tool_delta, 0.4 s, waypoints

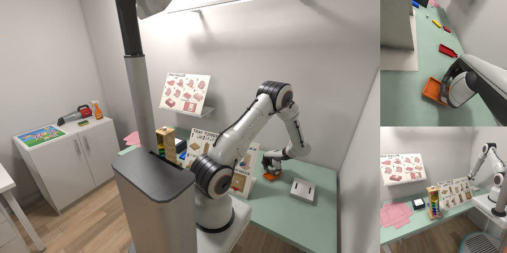R 455 755 888, 0 100 -1, -36 1 93, 0, tips 24 56 154, 26 75 157, 9 64 89, -14 61 80, -31 59 72. Base. Camera 1561, -2 42 91, 100 5 0

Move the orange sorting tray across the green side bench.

R500500505500499501500t500497500i499503500m500500500r500500500l501499501 B500500500
